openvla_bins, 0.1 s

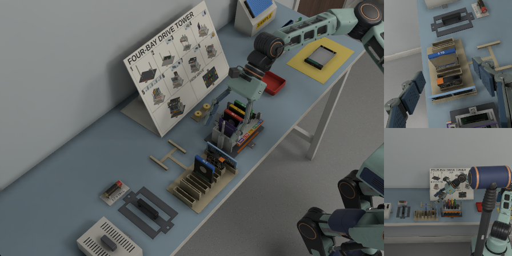R 86 2 1365, -48 86 18, -76 -52 39, 86. Base. Camera 1212, 4 -64 -76

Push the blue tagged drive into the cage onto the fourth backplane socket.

119 139 119 128 128 128 160 128 128 128
